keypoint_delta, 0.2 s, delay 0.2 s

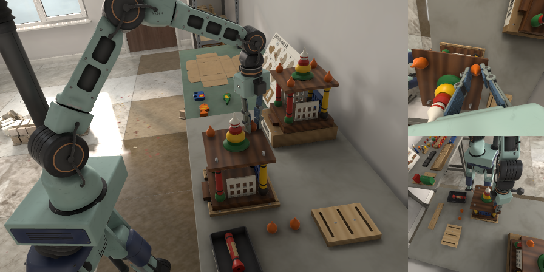R 105 556 877, 0 100 1, 88 -1 48, 27. Base. Camera 765, -6 55 83, 99 10 0

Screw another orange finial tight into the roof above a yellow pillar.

R499499500502500539495500459 B500500500
